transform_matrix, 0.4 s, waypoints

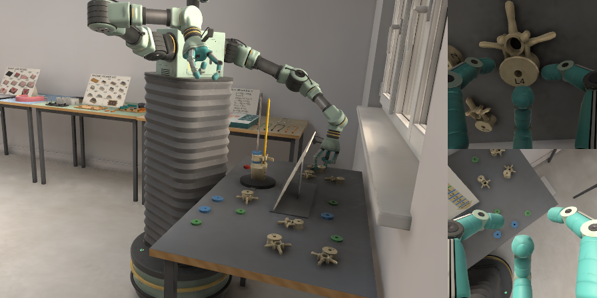R 526 -325 436, 58 -14 -80, -48 -85 -20, 50, tips 0 -34 139, 39 22 147, 18 -10 95. L 551 405 19, -1 -19 -98, -57 81 -15, 52, tips 0 35 138, 40 -24 146, 18 11 95. Base. Camera 1461 -1084 523, -71 66 -25, 67 74 5
right matrix: 0.655 -0.484 0.580 0.526 -0.506 -0.851 -0.140 -0.325 0.561 -0.202 -0.803 0.436; gripper: 0.050; thumb: 0.000 -0.034 0.139; index: 0.039 0.022 0.147; middle: 0.018 -0.010 0.095
left matrix: -0.824 -0.567 -0.006 0.551 -0.556 0.810 -0.188 0.405 0.111 -0.152 -0.982 0.019; gripper: 0.052; thumb: 0.000 0.035 0.138; index: 0.040 -0.024 0.146; middle: 0.018 0.011 0.095
base: 0.000 0.000 0.000

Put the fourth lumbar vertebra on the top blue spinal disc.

right matrix: 0.658 -0.479 0.581 0.526 -0.500 -0.855 -0.140 -0.325 0.564 -0.199 -0.802 0.436; gripper: 0.051; thumb: 0.000 -0.033 0.139
left matrix: -0.827 -0.562 -0.005 0.551 -0.551 0.813 -0.187 0.405 0.109 -0.152 -0.982 0.013; thumb: 0.000 0.034 0.137; index: 0.040 -0.023 0.147; middle: 0.018 0.011 0.096
